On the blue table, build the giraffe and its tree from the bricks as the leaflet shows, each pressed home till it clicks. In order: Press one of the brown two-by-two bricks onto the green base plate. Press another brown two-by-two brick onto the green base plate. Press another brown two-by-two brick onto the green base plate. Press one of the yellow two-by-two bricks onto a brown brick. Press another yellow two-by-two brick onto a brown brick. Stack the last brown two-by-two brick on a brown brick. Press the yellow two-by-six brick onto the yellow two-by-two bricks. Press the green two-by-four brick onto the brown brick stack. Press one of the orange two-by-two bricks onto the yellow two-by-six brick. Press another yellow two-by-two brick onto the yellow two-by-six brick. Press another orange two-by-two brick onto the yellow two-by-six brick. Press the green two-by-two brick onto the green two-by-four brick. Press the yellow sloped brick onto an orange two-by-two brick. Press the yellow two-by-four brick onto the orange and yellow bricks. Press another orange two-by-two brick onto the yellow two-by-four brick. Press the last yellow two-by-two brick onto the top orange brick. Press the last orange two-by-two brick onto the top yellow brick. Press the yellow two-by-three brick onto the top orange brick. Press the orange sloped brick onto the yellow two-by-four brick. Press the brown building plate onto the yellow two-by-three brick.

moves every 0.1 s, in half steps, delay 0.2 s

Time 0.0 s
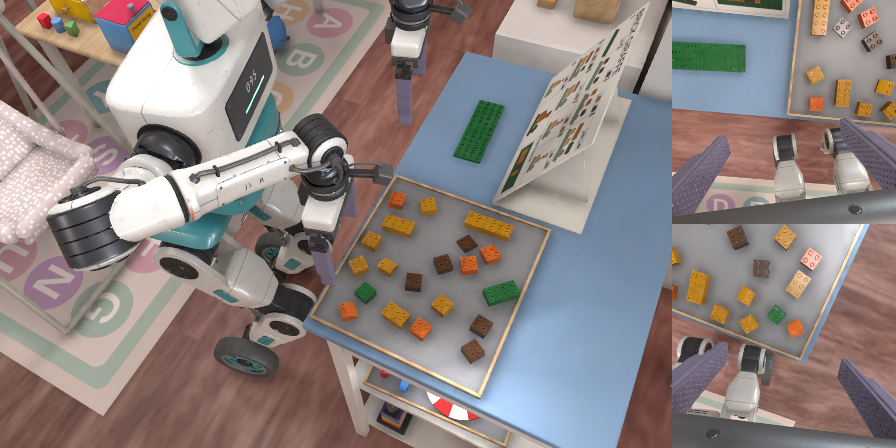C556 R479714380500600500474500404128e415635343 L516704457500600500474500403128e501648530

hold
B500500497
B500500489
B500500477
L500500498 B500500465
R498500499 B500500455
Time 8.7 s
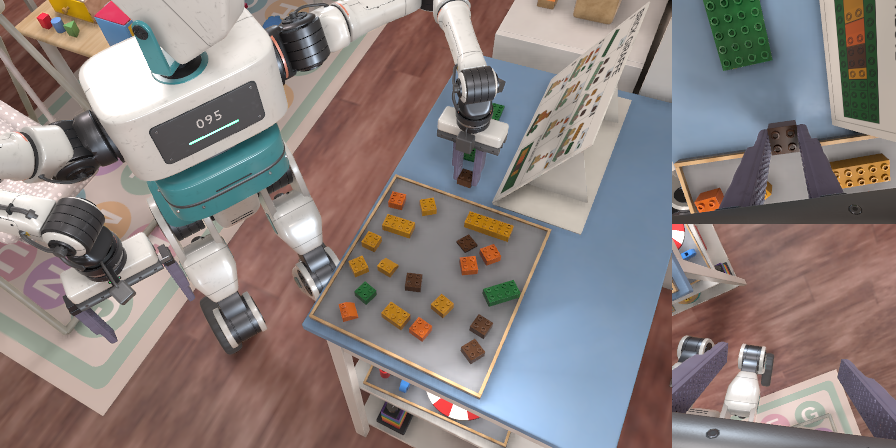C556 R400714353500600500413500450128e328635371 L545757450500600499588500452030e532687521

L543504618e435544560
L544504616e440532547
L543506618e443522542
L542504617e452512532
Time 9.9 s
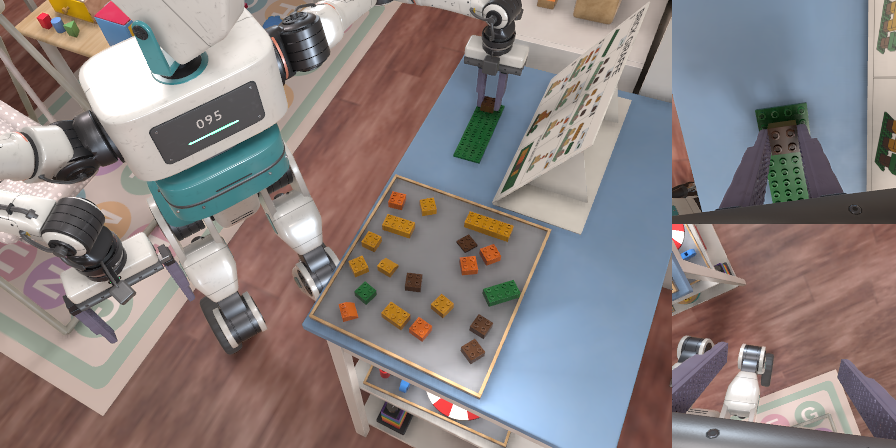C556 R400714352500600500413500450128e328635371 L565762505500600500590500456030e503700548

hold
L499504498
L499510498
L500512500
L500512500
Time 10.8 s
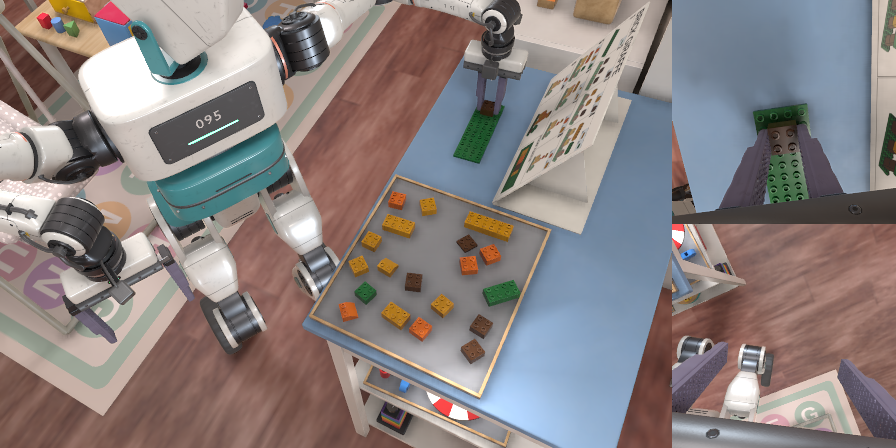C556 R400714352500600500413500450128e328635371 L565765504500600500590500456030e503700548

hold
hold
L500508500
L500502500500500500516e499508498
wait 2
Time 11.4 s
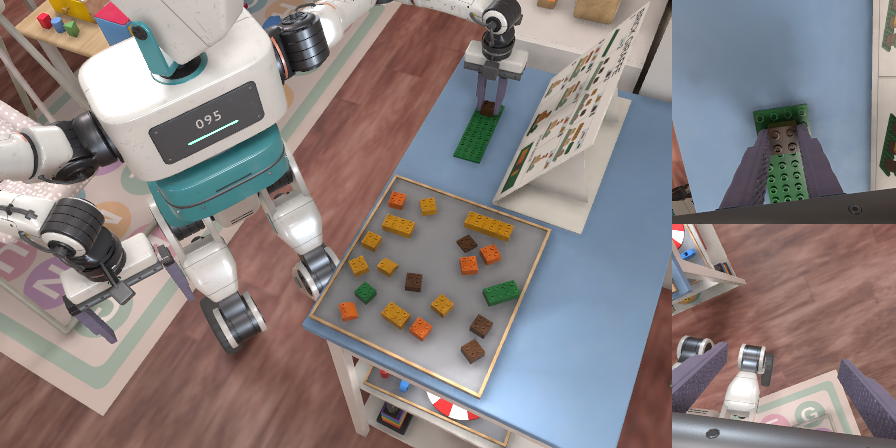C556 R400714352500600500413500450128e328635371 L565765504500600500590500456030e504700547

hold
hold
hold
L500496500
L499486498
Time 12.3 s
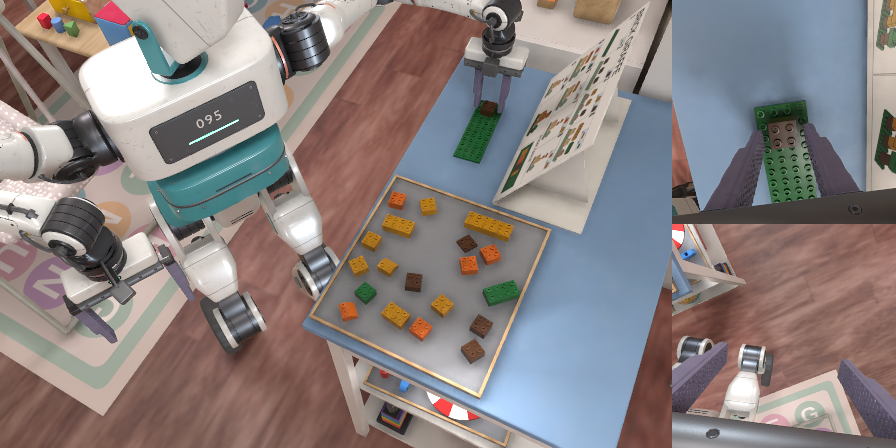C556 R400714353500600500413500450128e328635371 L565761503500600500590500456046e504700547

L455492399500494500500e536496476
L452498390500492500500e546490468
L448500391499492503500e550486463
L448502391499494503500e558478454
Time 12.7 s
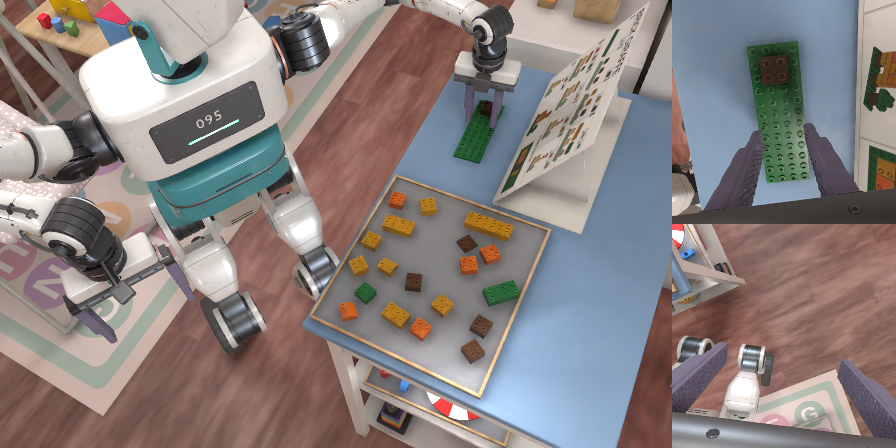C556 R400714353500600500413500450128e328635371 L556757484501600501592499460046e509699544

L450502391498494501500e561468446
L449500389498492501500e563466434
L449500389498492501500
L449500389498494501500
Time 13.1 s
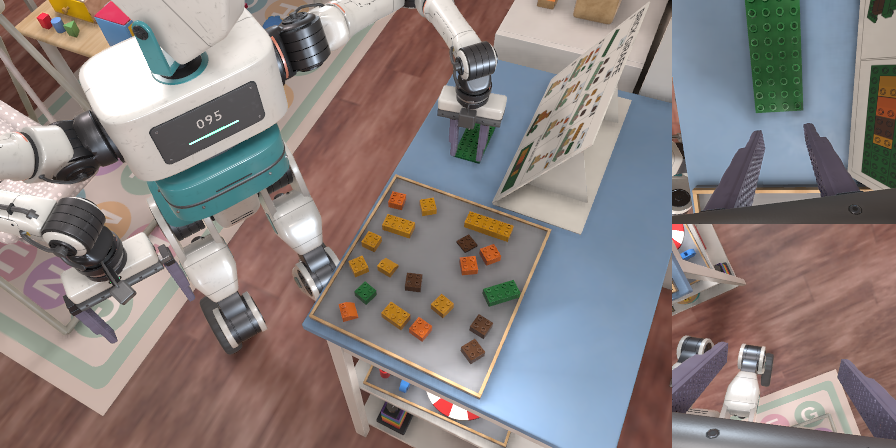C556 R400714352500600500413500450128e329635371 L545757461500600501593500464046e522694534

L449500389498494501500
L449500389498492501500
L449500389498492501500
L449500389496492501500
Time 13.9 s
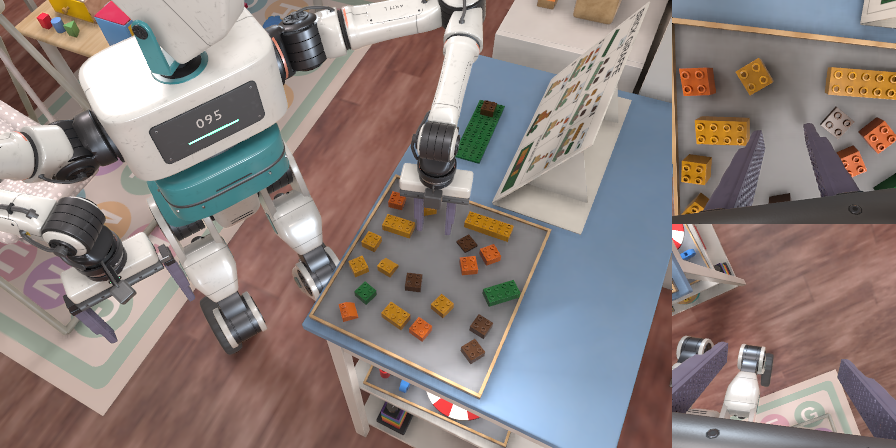C556 R400714353500600500413500450128e329634371 L522758413500600501597500475046e541676487

L459498411498494501500e480490409
L470500434
L483500459498498501500
L493500481
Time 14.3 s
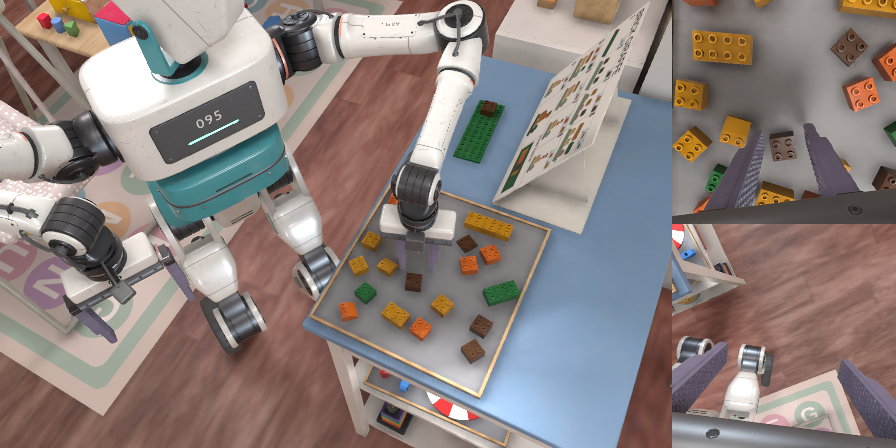C556 R400714352500600500413500450128e329635371 L512757392500600501598500479046e538671462

hold
hold
hold
hold
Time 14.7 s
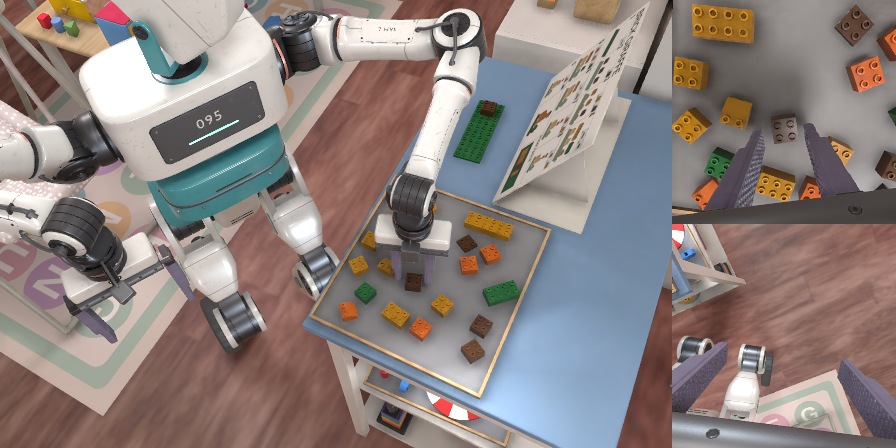C556 R400714352500600500413500450128e328635371 L511758388500600501598500480046e536671456

L502514499
L502528499
L501532502
L500528500497500499460
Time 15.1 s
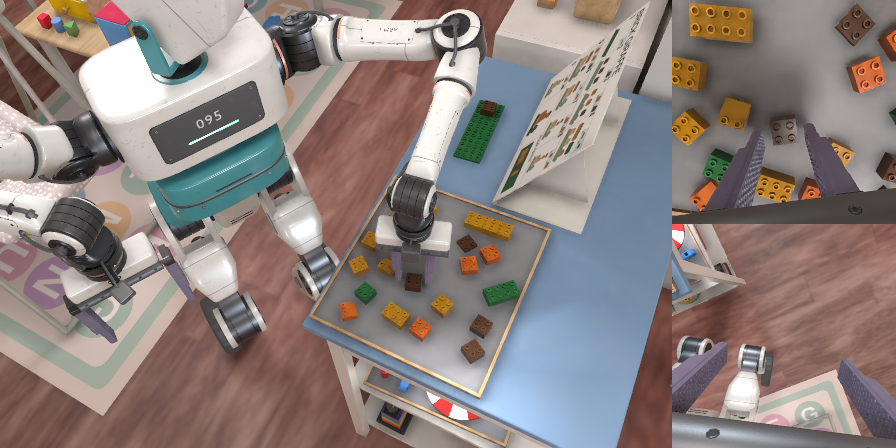C556 R400714353500600500413500450128e328635371 L511760388500600501598500480046e536672456

L500518500499500498460
L500508500500500500460
hold
L500500500500500500464
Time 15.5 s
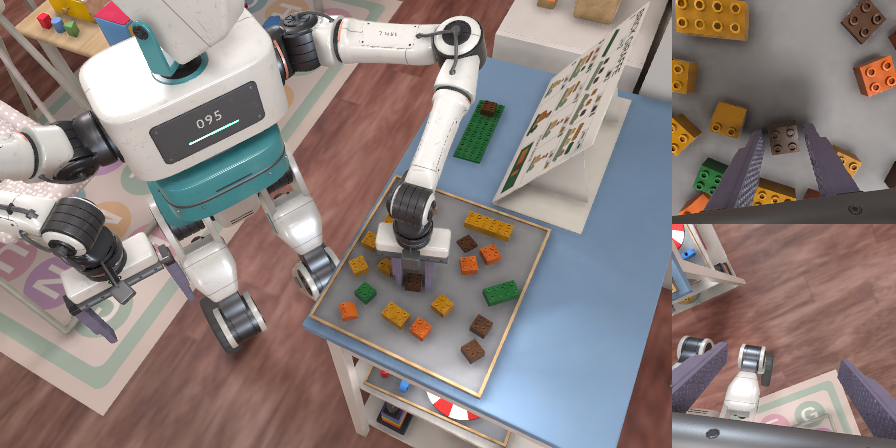C556 R400714352500600500413500450128e328635371 L511765388500600500598500480045e537675455

hold
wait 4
L500486500
L502470506
L512458528500502500500
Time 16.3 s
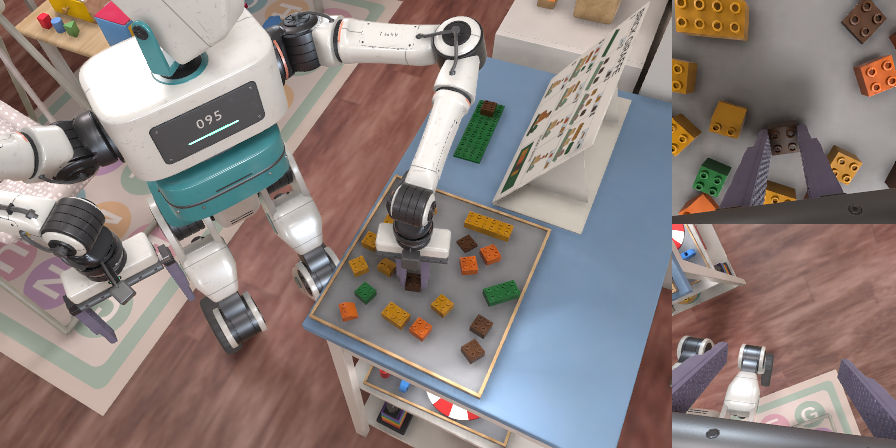C556 R400714352500600500413500450128e328635371 L511765388500600500598500480030e537675455

L526458554500504500500
L538472582500506500500
L548492602501508502500
L551502611503508501500
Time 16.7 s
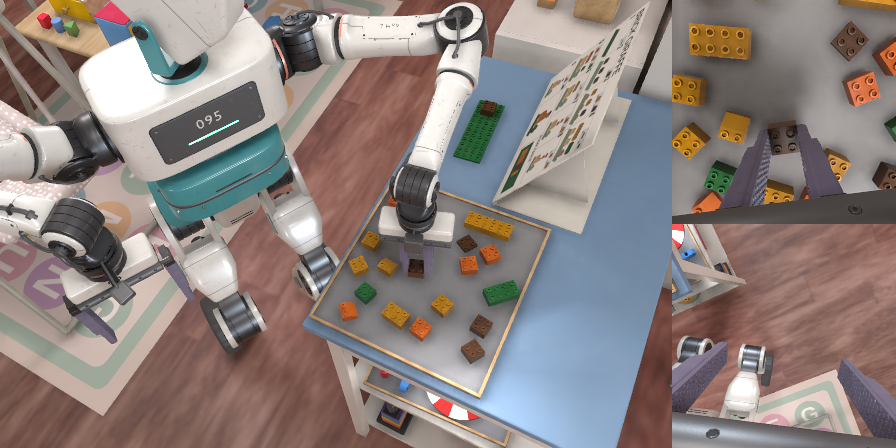C556 R400714352500600500413500450128e328635371 L514757394500600499598499478030e539672463

L552502613502508499500
L551504611502508499500
L551504611502508499500
L552504613502508499500
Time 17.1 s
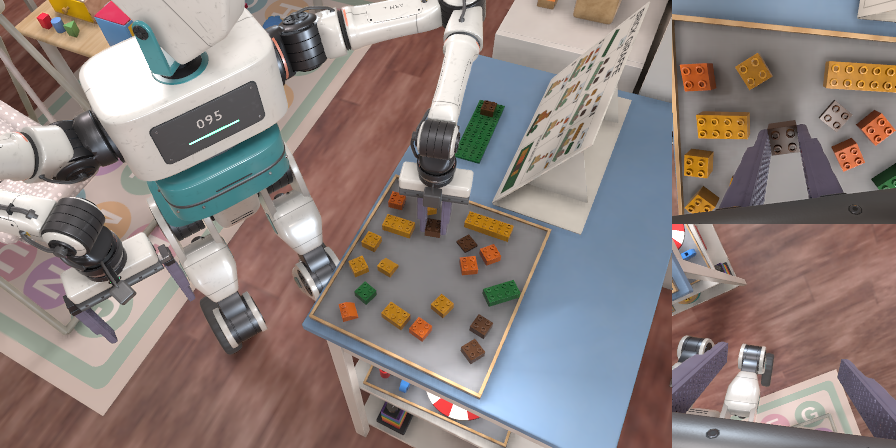C556 R400714352500600500413500450128e328635371 L525756418500600499596500472030e541676491

L554504612502508499500
L554504612502508499500
L552502613504508499500e438552593
L552502613504508499500
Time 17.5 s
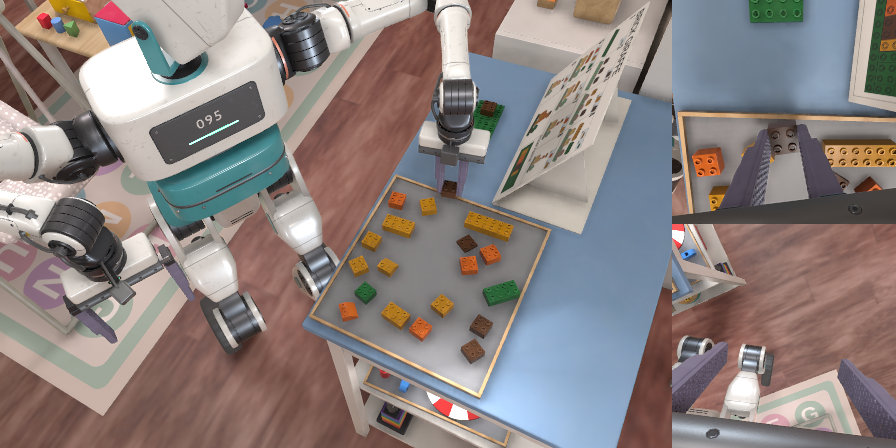C556 R400714353500600500413500450128e328635371 L536757442500600499594500466030e533686518

L553504611502508499500
L554504614502506499500
L553504611502506499500e444526544
L546506598502506499500e454522532
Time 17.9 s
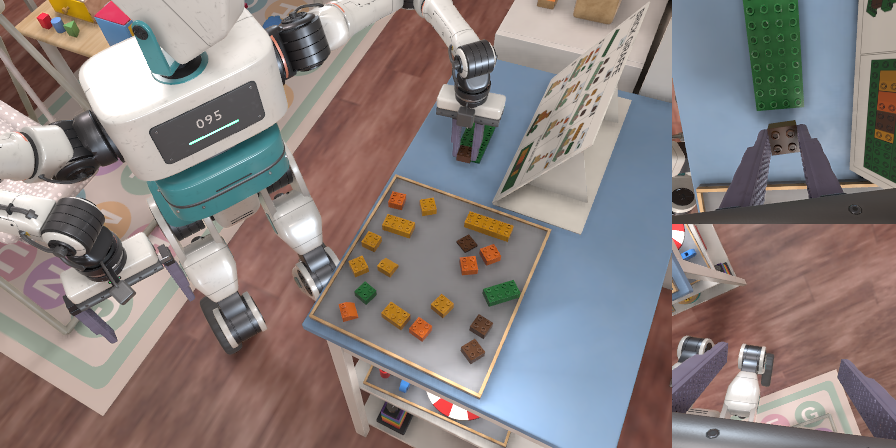C556 R400714352500600500413500450128e328635371 L547757466500600499592500461030e519696536

L537508578502506499500e469512520
L524516549
L512524521
L505520507
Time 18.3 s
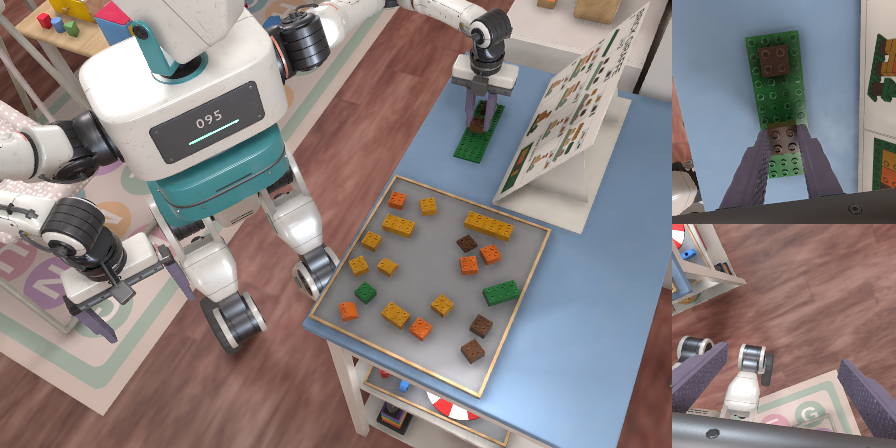C556 R400714353500600500413500450128e328635371 L556759487499600499590500456030e508701544

L503510501
hold
hold
hold
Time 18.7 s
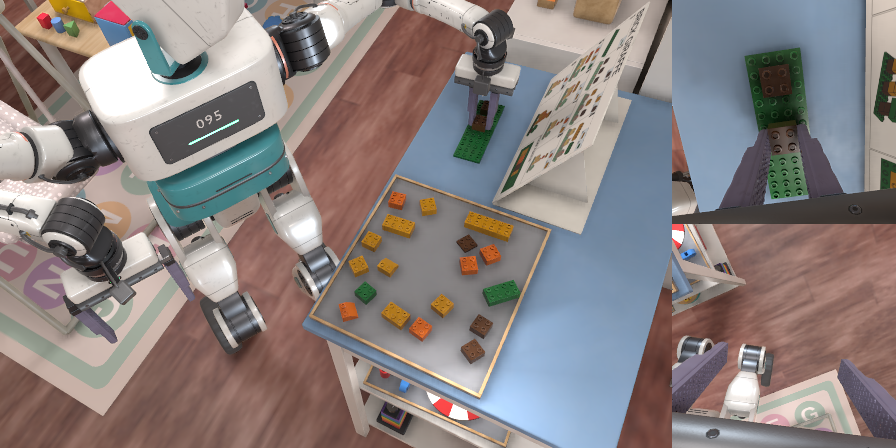C556 R400714352500600500413500450128e328635371 L558762490500600500590500456030e507701545

L499504498
L499510498500502500500
L499512498
L500512500
L501514502
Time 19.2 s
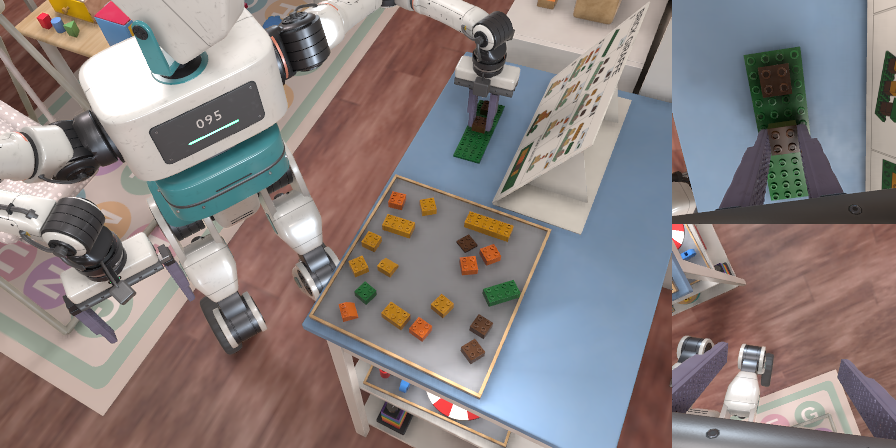C556 R400714352500600500413500450128e328635371 L558763490500600500590500456030e507700545

L499518503
L499520503
hold
hold
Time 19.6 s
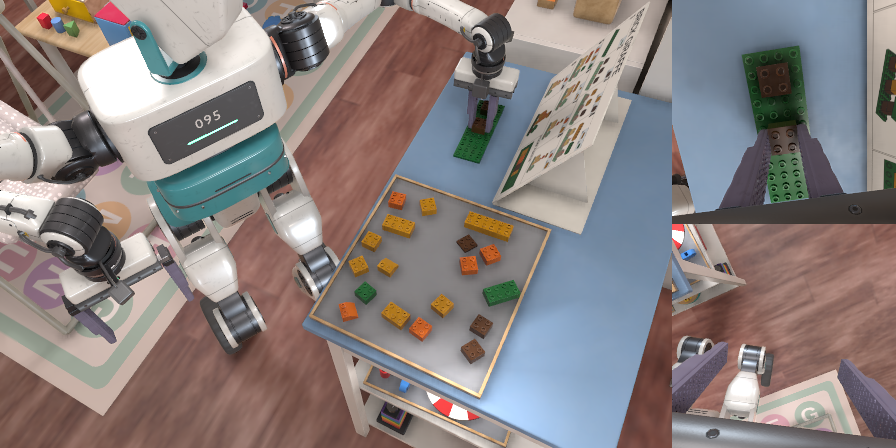C556 R400714352500600500413500450128e328635371 L558764490501600500589499455030e507700545

L500506500e499508498
L499486498e501506497
L499484498
L500490500
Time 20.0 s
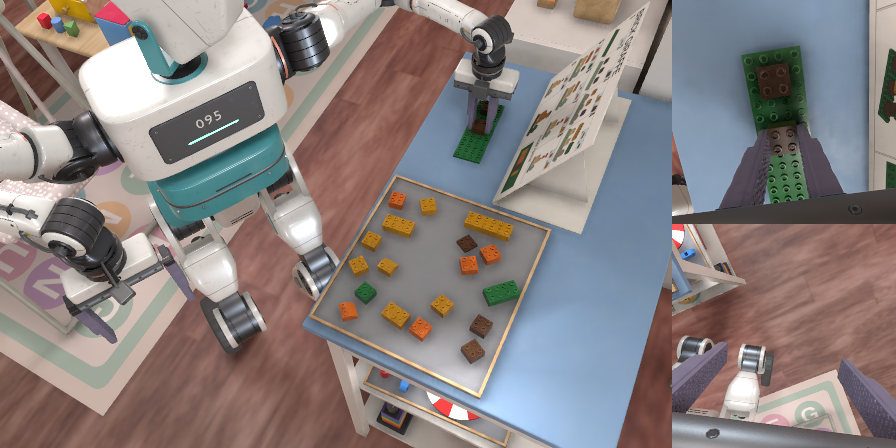C556 R400714353500600500413500450128e328635371 L558765490500600500589500455030e507701545

hold
hold
hold
L500506500
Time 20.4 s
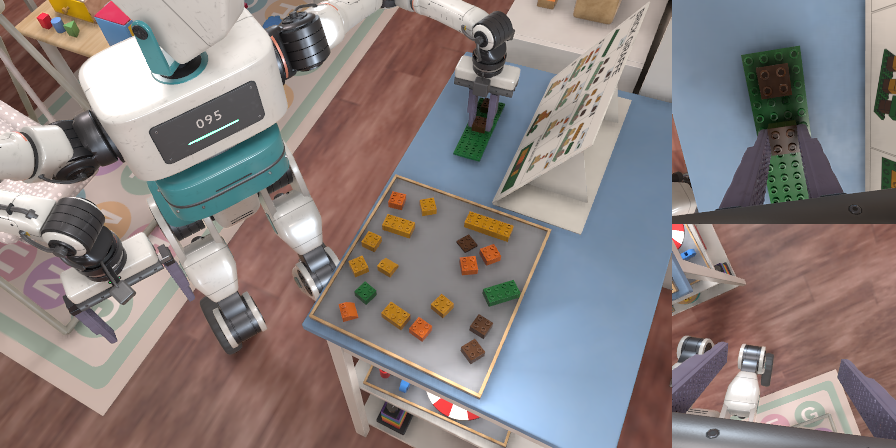C556 R400714352500600500413500450128e328635371 L558763490500600500589500455030e507701545

L501514502
L501516502
L500514500
L500508500
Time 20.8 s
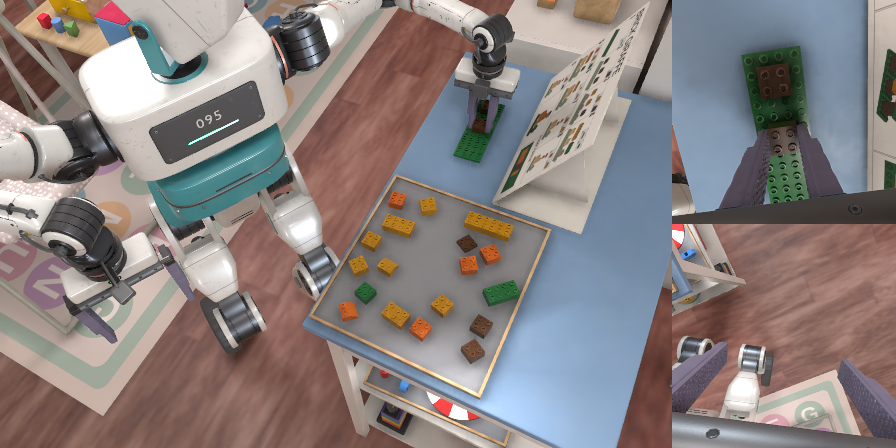C556 R400714352500600500413500450128e328635371 L558765490500600500589500455030e507701545

hold
hold
L500504500
L500500500500500500516
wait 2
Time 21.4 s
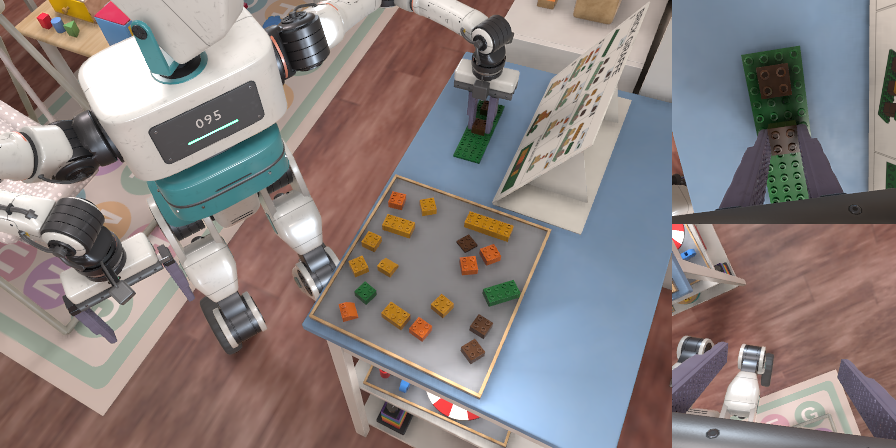C556 R400714352500600500413500450128e328635371 L558765490500600500589500455030e507701545

hold
L500498500
L499486498
L497472492
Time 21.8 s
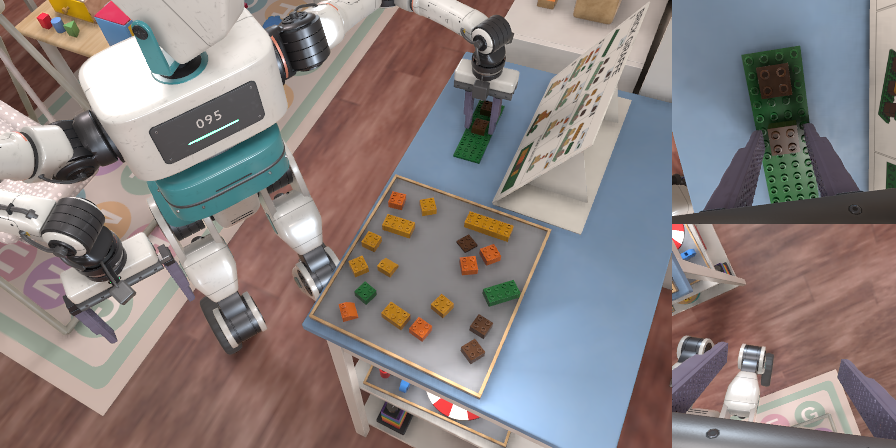C556 R400714352500600500413500450128e328635371 L558765490500600500589500455046e507701545

L494464470e521496486
L487464441500502500500e534494477
L479478412500506500500e552484462
L474494393501506502500e563474452
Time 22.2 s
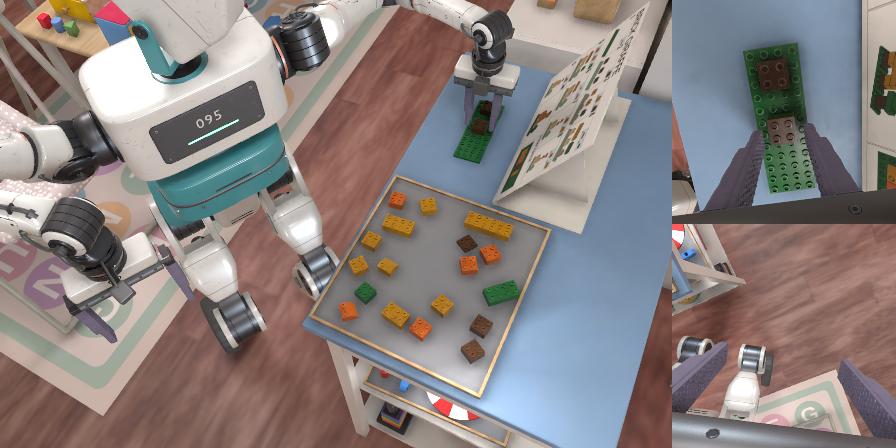C556 R400714353500600500413500450128e328635371 L557760487500600500590500455046e508700544

L472500382500506500500
L472500381498506501500
L473500380498506501500
L478500380498506501500
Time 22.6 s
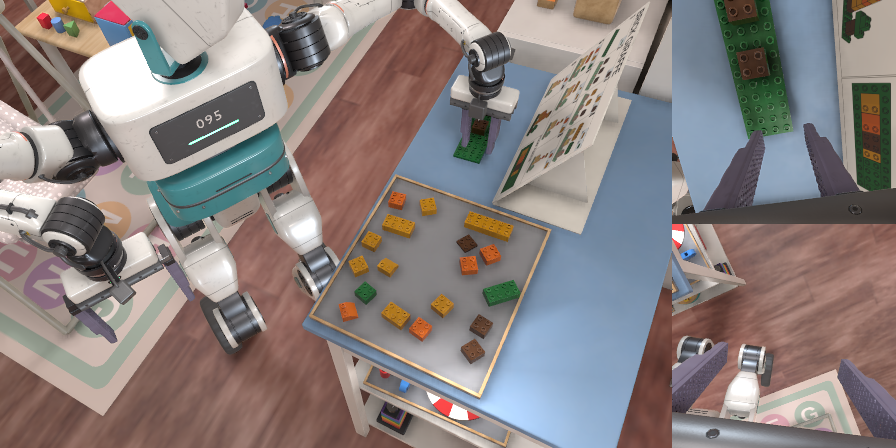C556 R400713352500600500413500450128e328635371 L552757465500600501588500452046e522694534

L482500379498506501500
L484500378498506501500
L484500378498506501500e534454383
L484500378497506499500
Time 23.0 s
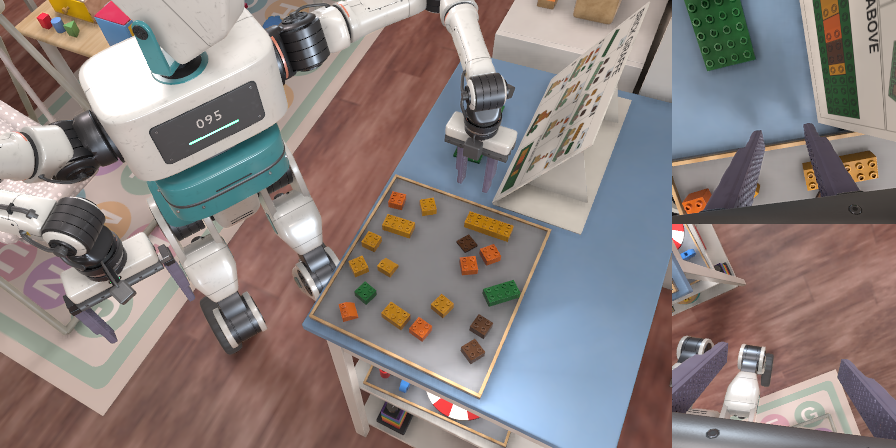C556 R400714352500600500413500450128e329635371 L547757439500600501585500448046e536683513

L488498379497506499500
L486500380498506501500
L490500378498506501500
L492500377497506499500
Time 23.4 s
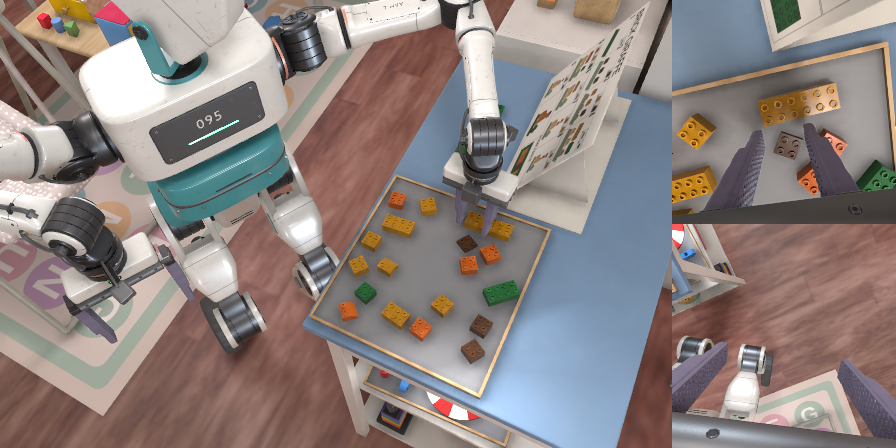C556 R400714352500600500413500450128e329635371 L544757413500600501583500444046e541675486

L496500378497506499500
L499500379498506501500e462504384
L498500388498506501500
L501500402497506499500
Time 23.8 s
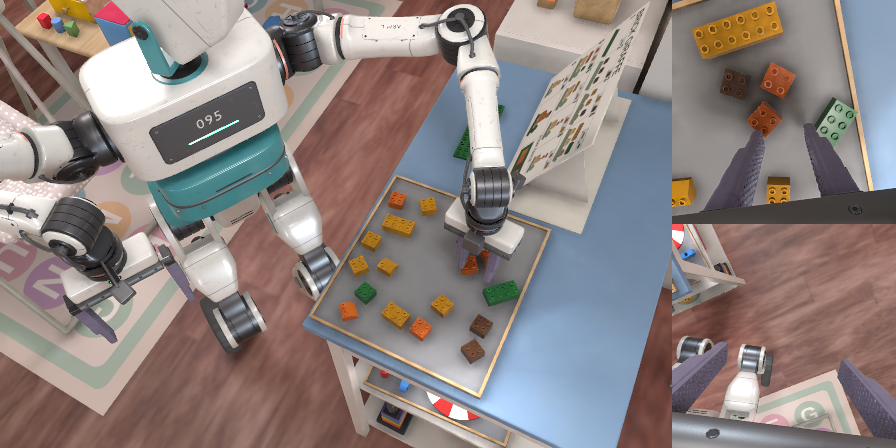C556 R400714352500600500413500450128e328635371 L541757386500600501580501441046e538674459

L502500429
L502500459
L504500482499502498500
hold
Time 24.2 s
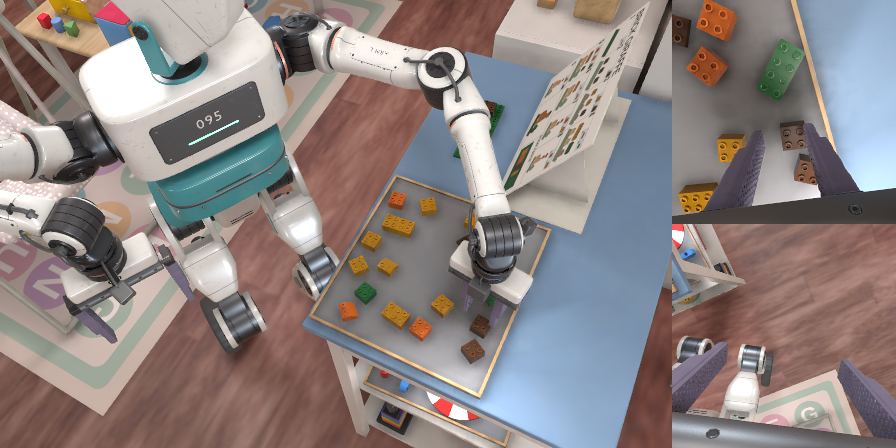C556 R400714352500600500413500450128e328635371 L541757365499600501578501438046e528677438

hold
hold
hold
hold
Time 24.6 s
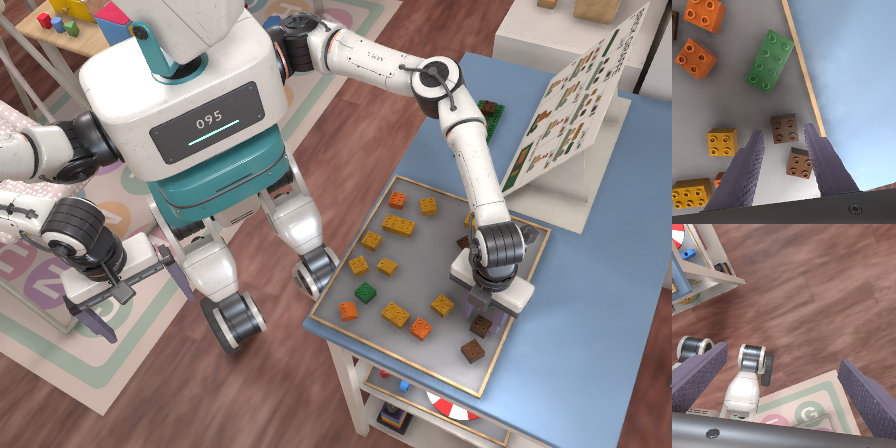C556 R400714352500600500413500450128e328635371 L541757363500600500578500437046e526678435

hold
L503500501
hold
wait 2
L500514500
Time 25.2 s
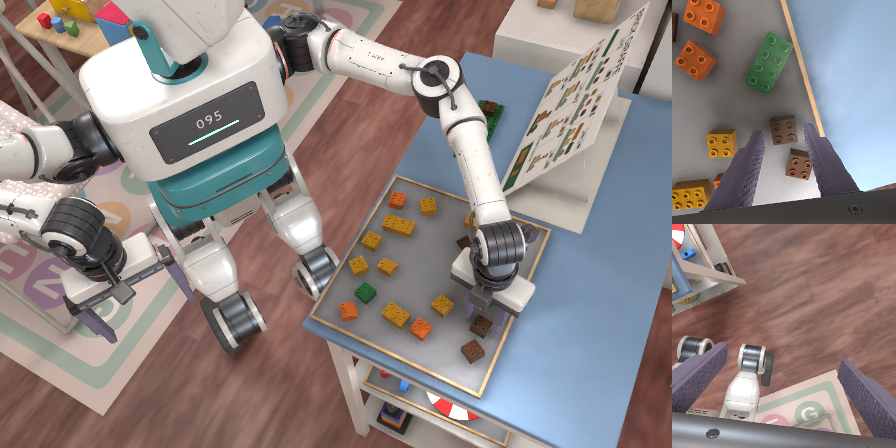C556 R400714352500600500413500450128e328635371 L541757363500600500578500437046e526678436

L500528500
L499534498
L500530500500500500460
L500518500500500500460
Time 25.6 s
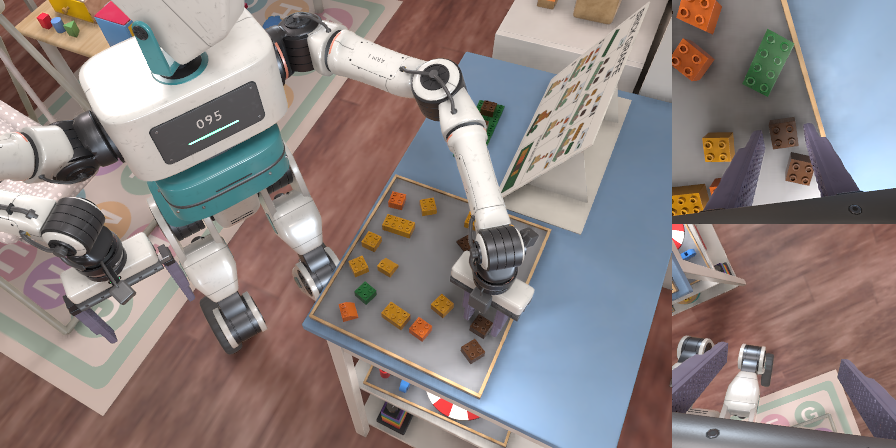C556 R400714352500600500413500450128e328635371 L541761363500600500578500437046e526679435

L500506500500500500460
hold
L500502500500500500464
hold
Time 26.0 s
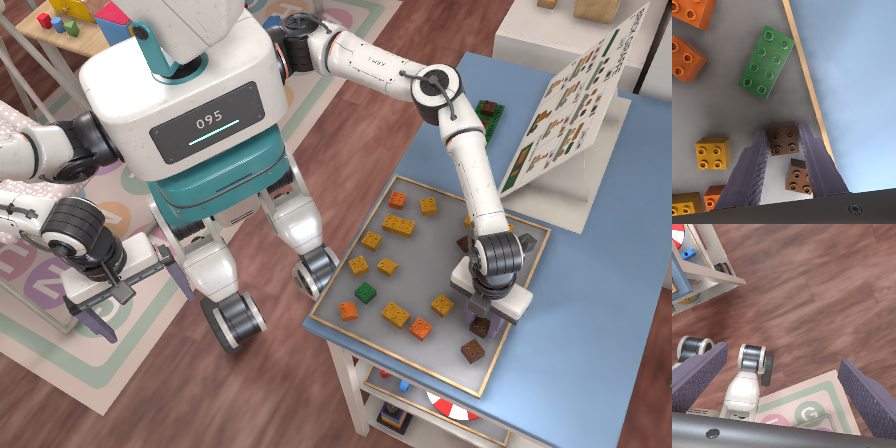C556 R400714352500600500413500450128e328635371 L541764363500600500578500437031e526682435

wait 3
L500486500
L500470506
L502452529498498501500
L505448556
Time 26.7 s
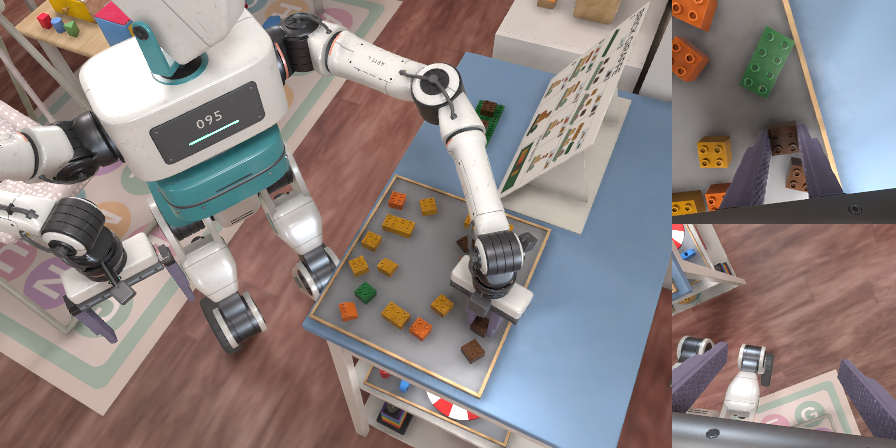C556 R400714352500600500413500450128e328635371 L541763363500600500578500437030e526681435

L509464588500496500500
L511486613503492501500
L511500624503492501500e540484617
L512504626501494502500
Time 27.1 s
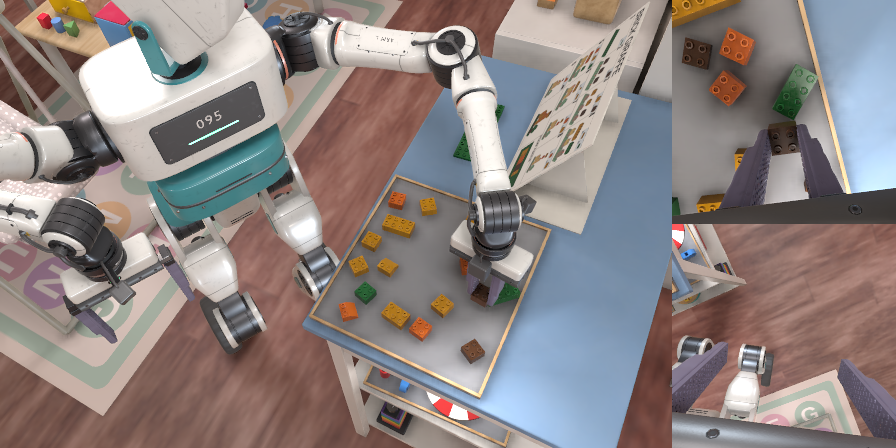C556 R400714352500600500413500450128e328635371 L543754378501600499579499439030e534674449

L510504626501494502500
L510506626503492501500
L512506626503492501500
L512506626503492501500
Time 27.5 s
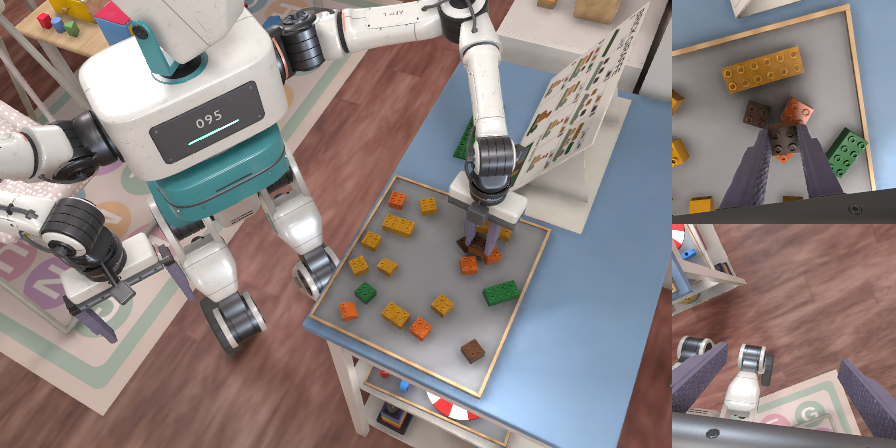C556 R400714352500600500413500450128e328635371 L545755405500600499582499443030e541673476

L512506626503492501500
L512506627503494501500
L512506627502494499500
L513506625502492499500
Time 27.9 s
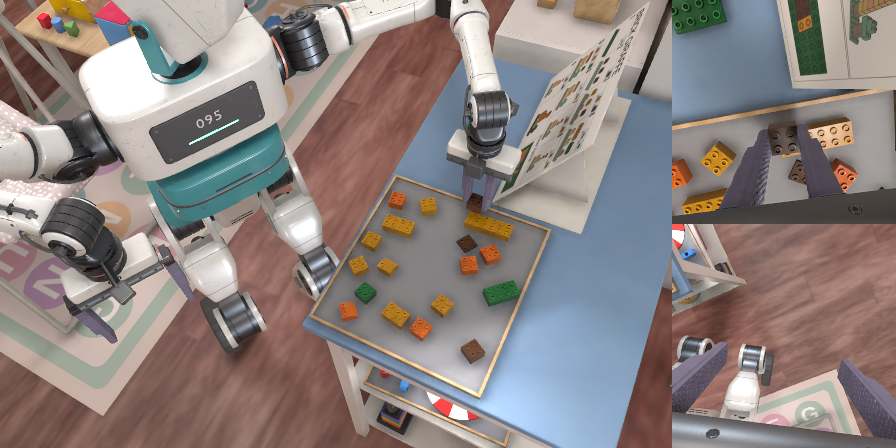C556 R400714352500600500413500450128e328635371 L547756432500600499586500448030e539680504

L513504625503492501500e435556598
L513504623503494501500e429560585
L510508609502494499500e430552570
L507512591
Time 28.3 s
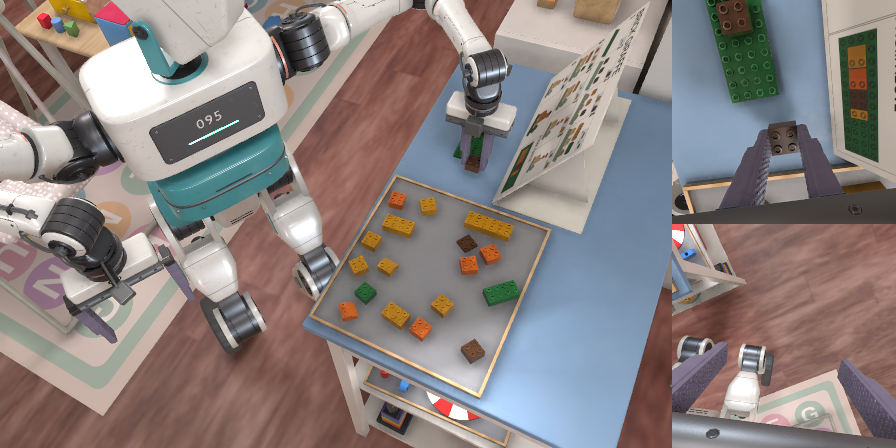C556 R400714352500600500413500450128e328635371 L550757459500600499588500453030e527691528

L506520557504498501500
L505524526
L503520508
L501512504
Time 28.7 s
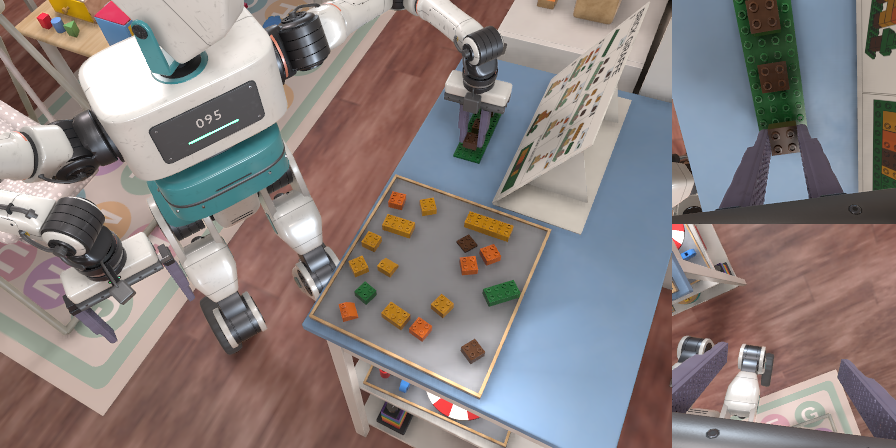C556 R400714353500600500413500450128e328635371 L551760475500600500589500455030e514699540

hold
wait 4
L497500499
hold
hold
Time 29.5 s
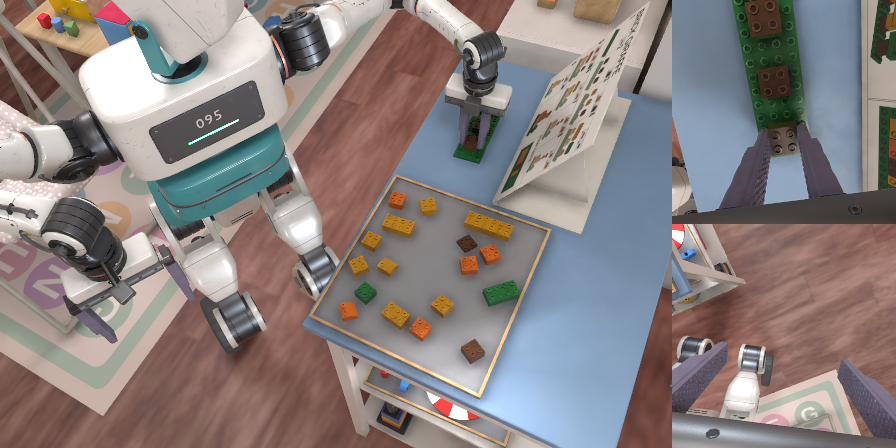C556 R400714352500600500413500450128e328635371 L551762476500600500589500455030e513699541

hold
L500504500500498500500
L500508500
L500510500
L502512499
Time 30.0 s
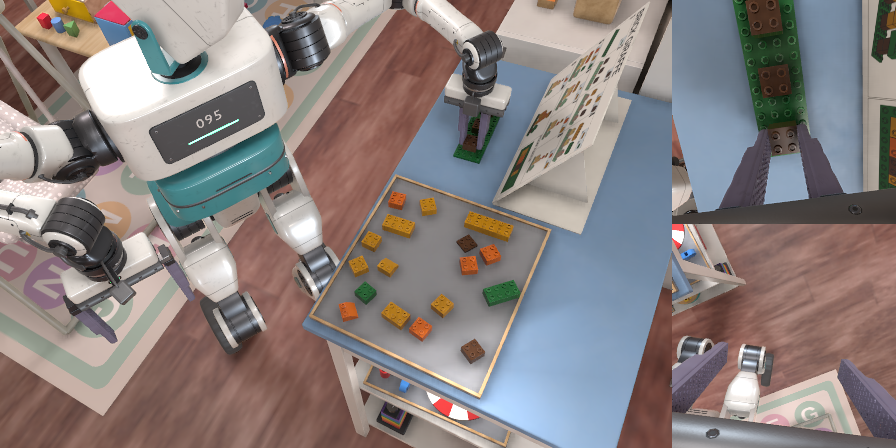C556 R400714352500600500413500450128e328635371 L551763476500600500590500456030e513699541

L500514500
L500516500
hold
hold
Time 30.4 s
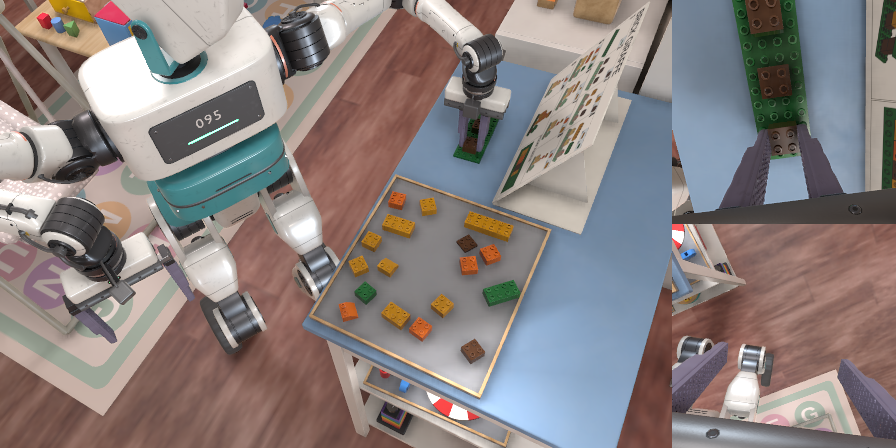C556 R400714352500600500413500450128e328634371 L551764476500600500590500456030e513699541

L500506500
L500502500500500500516
L500500500e498508501
hold
hold
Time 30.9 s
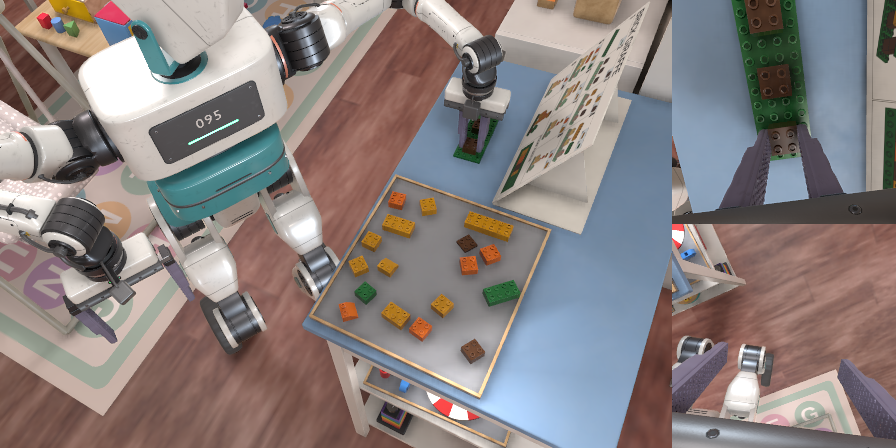C556 R400714353500600500413500450128e328635371 L551765476500600500590500456030e513699541

hold
hold
L500498500
L499486498
L495474491500498500500
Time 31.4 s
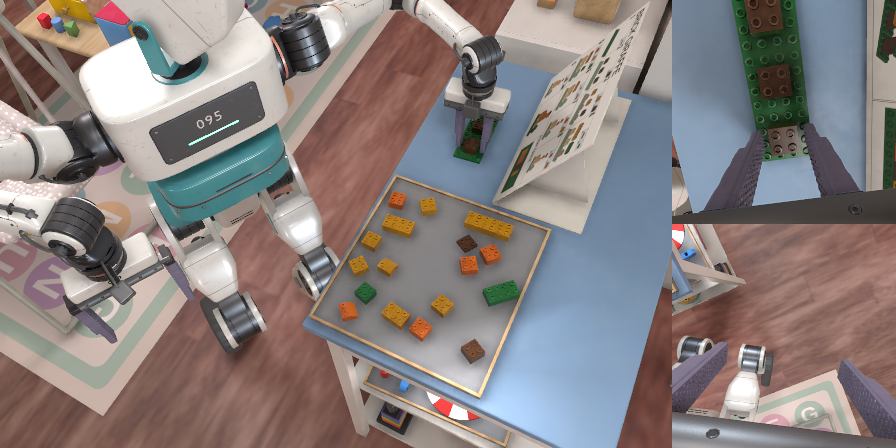C556 R400714352500600500413500450128e328635371 L551765476500600500590500456046e513700541

L481472471500488500500
L464476447500480500500
L446484422500470500500e542484463
L436492406500462500500e556472448
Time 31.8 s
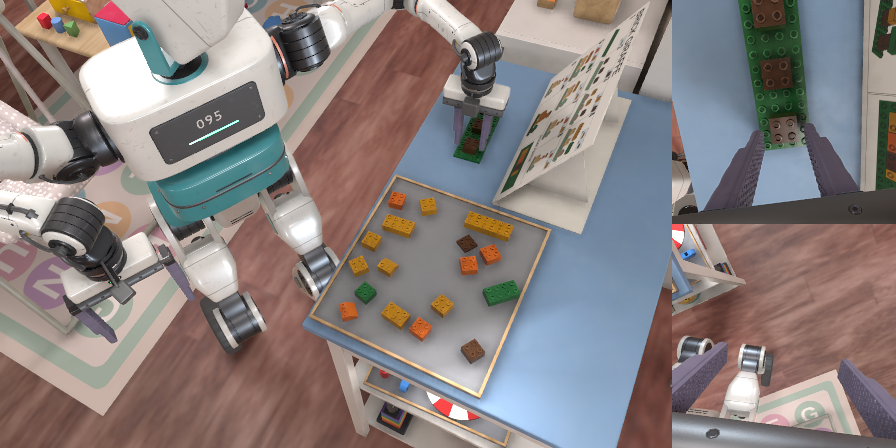C556 R400714353500600500413500450128e328635371 L549760473500600500591500459046e515699540

L431496397498460501500e563460433
L427498399498460501500
L434496407498464501500
L442498417499468503500
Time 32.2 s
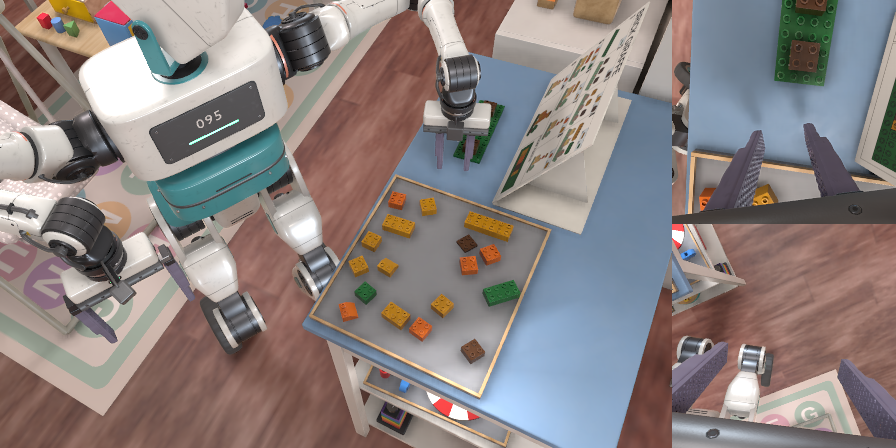C556 R400714352500600500413500450128e329635371 L536758454500600500599500484046e526692528

L459498438499476503500
L476498462498484501500
L488500483
hold
